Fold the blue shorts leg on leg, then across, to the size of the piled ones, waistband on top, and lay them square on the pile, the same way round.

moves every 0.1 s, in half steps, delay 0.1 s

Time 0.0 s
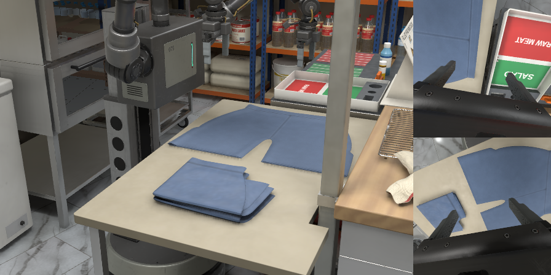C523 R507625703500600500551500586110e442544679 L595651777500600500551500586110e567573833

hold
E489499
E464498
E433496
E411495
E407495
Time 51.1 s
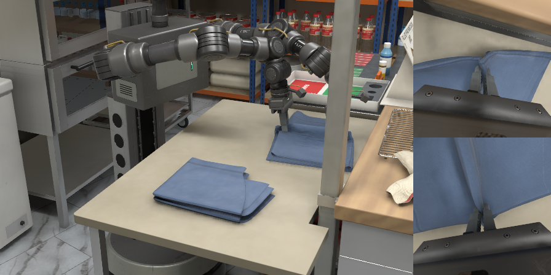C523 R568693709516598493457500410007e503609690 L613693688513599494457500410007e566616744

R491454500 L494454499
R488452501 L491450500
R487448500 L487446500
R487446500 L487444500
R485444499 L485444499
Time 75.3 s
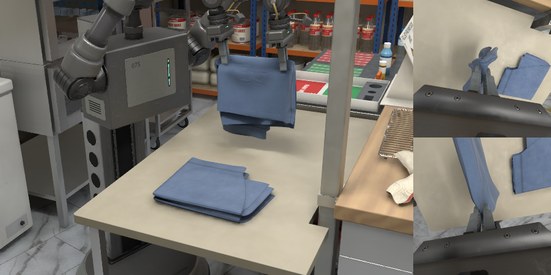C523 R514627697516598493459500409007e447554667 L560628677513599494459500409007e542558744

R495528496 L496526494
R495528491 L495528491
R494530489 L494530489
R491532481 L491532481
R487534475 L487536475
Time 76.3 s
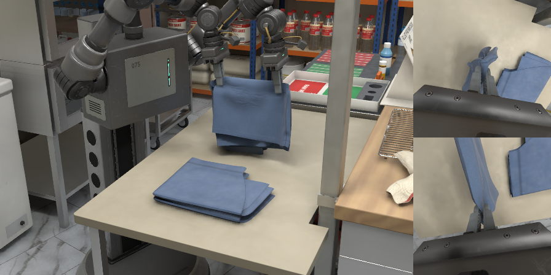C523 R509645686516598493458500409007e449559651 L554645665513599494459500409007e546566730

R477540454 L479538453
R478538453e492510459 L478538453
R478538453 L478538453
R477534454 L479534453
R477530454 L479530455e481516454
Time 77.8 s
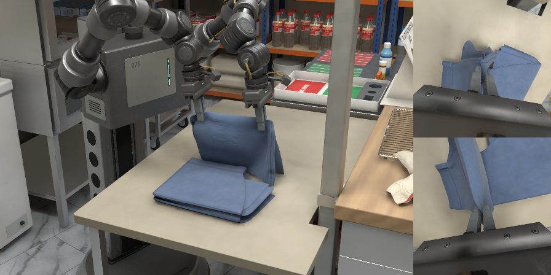C523 R494660652516598493458500409007e437564622 L539660632513599494459500409007e530580698

R489498480 L489498480
hold
hold
hold
hold
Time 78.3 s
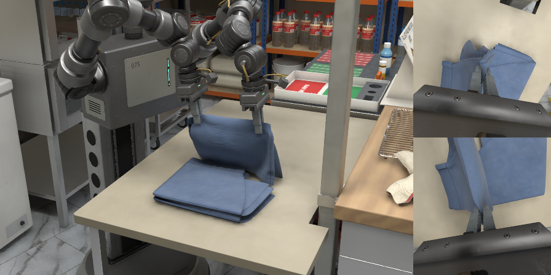C523 R492660649516598493458500409007e435564621 L537660628514599494458500409007e527580696

L500500500
R500500500
L502500501
hold
hold
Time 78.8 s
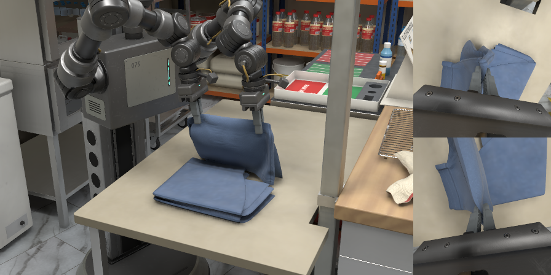C523 R492660649516598493458500409007e435564621 L537660628514599494458500409007e528580696

R500500500
hold
R501500503
L503498503 B500500499
R500498504 L502498505 B501500497
R500498504500498500500 L501498507 B502500494
R499500506 L501500507500498500500 B502500492
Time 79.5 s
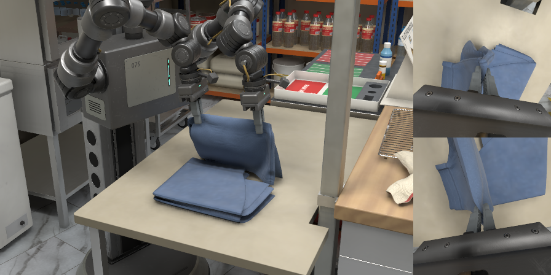C523 R492660649516598493458500409007e435564621 L537660628513599493458500409007e528580695

R501500507500498500500 L502500510 B502500490
R502500510500498500500 L504500515500496500500 B502500489
R505498513500496500500 L509498519500496500500 B503500488
R508498518500494500500 L512498524500496500500 B504500486
R510500519500494500500 L514498525500494500500 B504500484
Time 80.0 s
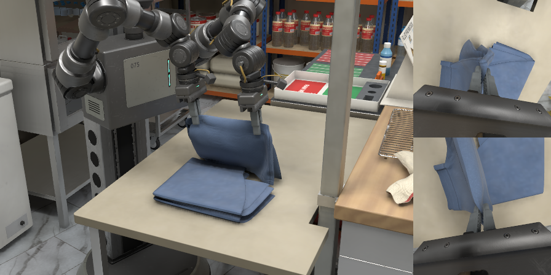C523 R491660648516598493456500410007e433564621 L536660626513599493457500410007e530579693

R510500519500494500500 L515500527500494500500 B504500483
R509498521500494500500 L516500532500494500500 B504500482
R513498524500492500500 L517498536500492500500 B505500481
R514500526499492502500 L519498536500492500500 B505500480
R515500526499492502500 L521498538500492500500e524488529 B505500479
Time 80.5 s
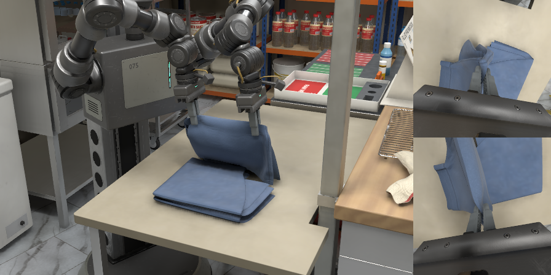C523 R490660647516598492455500410007e431564622 L534660625513599493455500411007e536578690

R514498528500492500500 L523500541502492501500e526488531 B505500478
R516498530500490500500 L523498544500490500500 B506500477
R517498529500490500500 L523498544500490500500 B506500476
R519500530500490500500 L526500544500490500500 B506500476
R519500531500490500500 L530500546502490500500 B506500476
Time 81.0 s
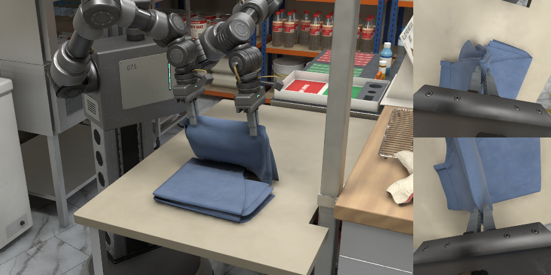C523 R489660646515599492454500411007e428564624 L533660624513599493454500411007e544575686

R519500533500490500500e522496523 L528498549500490500500 B506500476
R520500533500490500500 L527498548500490500500 B506500476
R521498532500490500500 L528498548500490500500 B505500476
R519498533500490500500 L529500547500490500500 B505500476
R520498531500490500500 L528500548500490498500 B506500477
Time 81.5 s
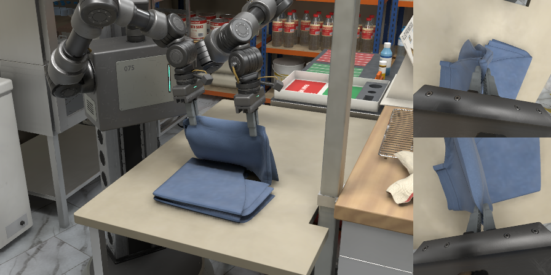C523 R489660646515599492454500411007e427564627 L533660623513599493454499411007e551574682

R520498531500490500500 L528498548502490498500 B506500478
R521500530500490500500 L529498545502490500500e526492537 B505500478
R518500530500490500500 L526500542500490500500 B505500479
R518498529500490500500 L525498544500490500500 B505500480
R519498527500490500500 L526498541500490500500 B505500481
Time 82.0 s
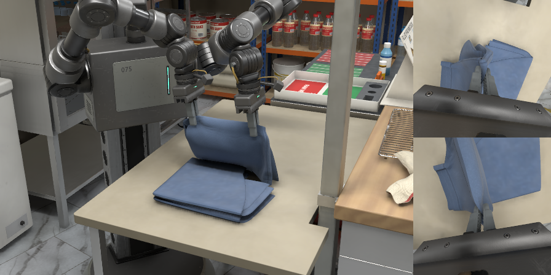C523 R489660646515599492454500411007e426564629 L533660624513599493454500411007e555573679

R517500525500490500500 L524500539500490500500 B504500482
R517500524500492500500 L523500537500492500500 B504500484
R516498524500492500500 L522498534500492500500 B504500486
R514498522500492500500 L520498532500492500500 B503500487
R512500520500494500500 L518500528502492500500 B503500488
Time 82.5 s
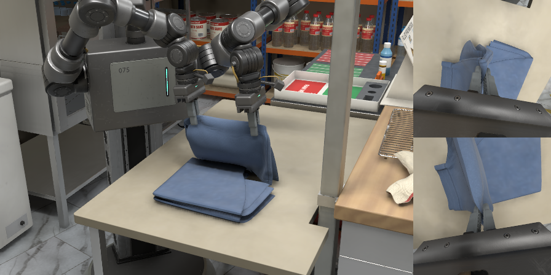C523 R490660647515599492455499411007e426565631 L534660625513599493455500411007e561573676

R512500516500494500500 L517500526502494500500 B503500490
R510500514 L515498522500496500500 B502500492
R508500512502496500500 L513498520500496500500 B501500494
R507498512500496500500 L511498518500496500500 B501500495
R506498508500496500500 L509498514
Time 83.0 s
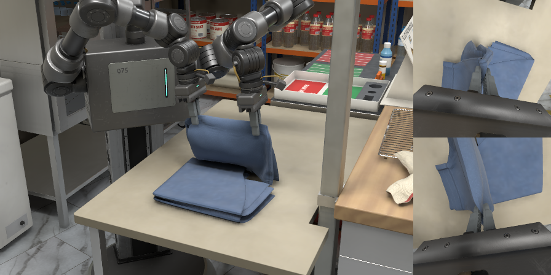C523 R491660648515599492456500410007e426565632 L535660626513599494456500410007e564574676

R504500506 L508500508500498498500
R504500504500498500500 L506500506
R502500504500498500500 L504500506500498500500
hold
R500500502 L500498502500498500500
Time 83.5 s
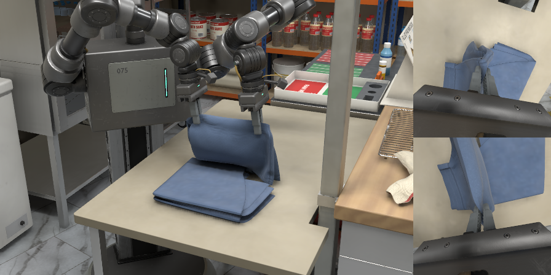C523 R491660649515599492457500410007e426565633 L536660627514599494457500410007e565574677

hold
hold
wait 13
R495502488500498500500 L497502488
R491504474 L495504478500498500500
R486506467502498498500 L488506469502498500500
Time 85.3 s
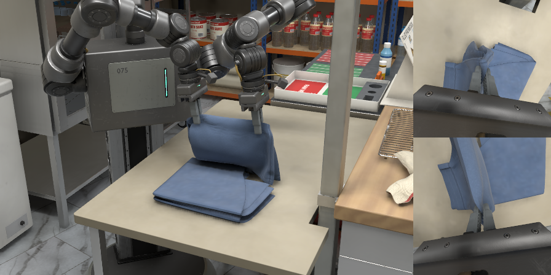C523 R491661648515599493458500409007e426566631 L536661627513599494458500409007e565574675

R484508465 L484508465502498498500
R482510465504500498500 L482510463502500498500
R482514463 L482512463502500498500
R482516461504500498500 L484516461504500498500
R482518459504500498500 L482520459504500498500
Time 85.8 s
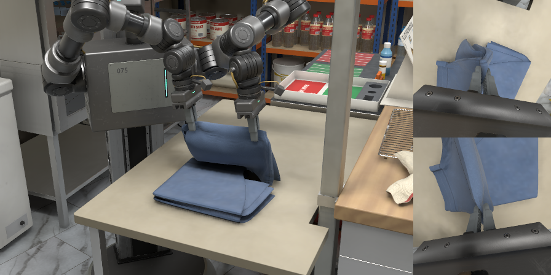C523 R488663640517598495458502409007e421568625 L533663619514599496458502409007e560575668

R478522457506500498500 L480522457506500498500
R478526457508500498500 L480526457506500496500
R478530455508498498500 L480528457506500496500
R478532455508500498500 L480530457506500496500
R480532457508500498500 L480532457508500498500
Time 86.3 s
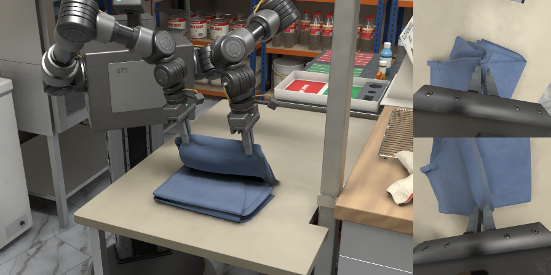C523 R482670628519598501459509409007e412575613 L528670607517598501458509409007e547581653

R480530457508500496500 L480532457508500498500
R480530459506500496500e470526467 L480530457506500496500
R480530459506500498500e472524471 L482530459506500496500
R482528463506500498500e475524475 L482528463506500496500
R484528467506500498500 L484528467506500498500
